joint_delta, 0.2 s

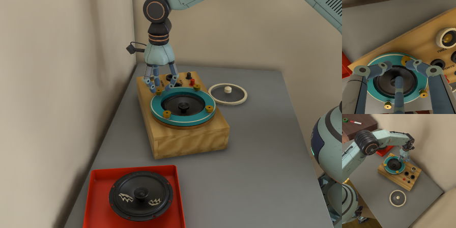R joints -6 42 73 -1 61 124, 608 61 162, 1 0 -100, -47 -88 0, 34, tips 0 -25 147, 21 12 147, -22 13 147. Torso joints 318. Base. Camera 318 918 688, 23 -78 -58, -96 -28 1

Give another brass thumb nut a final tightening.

R483485523500492239499t500499500i500500500m500500500 B500500500
